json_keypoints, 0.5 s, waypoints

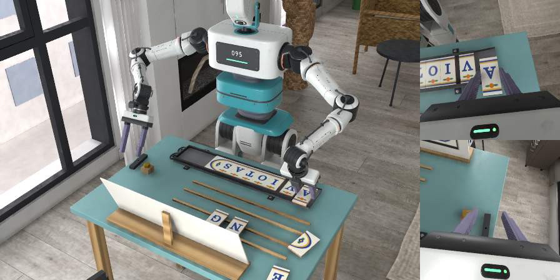R 526 -302 80, 55 5 -84, 9 -100 0, 70. L 385 428 54, -47 1 -88, 1 100 0, 54. Base. Camera 1744 928 1168, -71 -48 -52, -54 84 -4
{"right": {"points": [460.7, -307.9, 180.4, 522.0, -256.8, 80.1, 530.3, -346.6, 80.0]}, "left": {"points": [441.5, 427.5, 159.8, 385.5, 465.2, 53.9, 384.7, 391.2, 53.9]}, "base": [0.0, 0.0, 0.000]}

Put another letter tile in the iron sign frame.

{"right": {"points": [460.8, -308.4, 181.5, 521.7, -257.8, 80.7, 529.8, -347.6, 80.8]}, "left": {"points": [441.4, 427.3, 161.0, 385.2, 460.5, 55.2, 384.6, 395.4, 55.1]}, "base": [-37.9, 0.0, 0.000]}
